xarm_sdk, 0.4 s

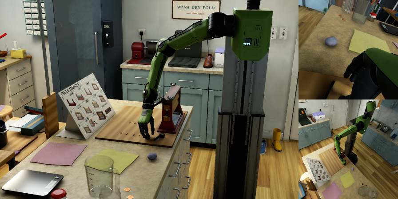R 185 -499 46, 7 23 -97, 93 -37 -2, 38, tips 15 20 124, 23 73 125, 6 73 125, -10 40 66. Base. Camera 1946 -210 889, -93 -15 -34, -16 99 -1
arm.set_servo_cartesian([185.1, -498.9, 46.4, -178.8, -13.9, 67.8])
arm.set_gripper_position(334)
arm.move_thumb(14.8, 20.5, 124.2)
arm.move_index(23.3, 73.1, 125.0)
arm.move_middle(6.2, 73.4, 124.8)
arm.move_ring(-9.9, 40.3, 66.4)
base.move(0.0, 0.0, 0.0)

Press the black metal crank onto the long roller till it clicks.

arm.set_servo_cartesian([186.3, -496.3, 30.9, -179.7, -10.6, 66.8])
arm.set_gripper_position(340)
arm.move_thumb(14.6, 20.0, 124.3)
arm.move_index(23.3, 73.3, 125.1)
arm.move_middle(6.2, 73.6, 124.9)
arm.move_ring(-9.9, 39.6, 66.0)
